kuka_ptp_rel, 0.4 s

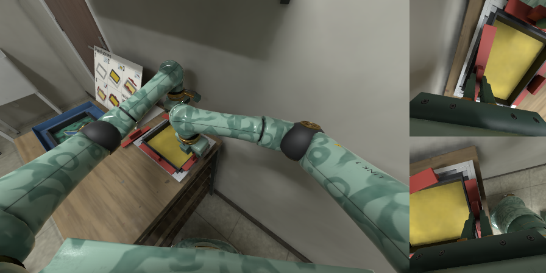R joints 78 -2 -86 85 103 -119 158, 440 63 62, 12 -9 -99, -55 -84 1, 11. L joints 70 14 -48 65 99 -134 -30, 594 152 91, 0 0 -100, -91 42 1, 11. Torso joints 312. Base. Camera 153 6 523, 63 5 -77, 8 -100 0

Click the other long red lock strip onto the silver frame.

R: GRIP(0.0)
L: PTP_REL {A1 0.75, A2 -6.16, A3 -0.16, A4 -9.29, A5 -8.07, A6 7.55, A7 -13.95}
L: GRIP(0.1)
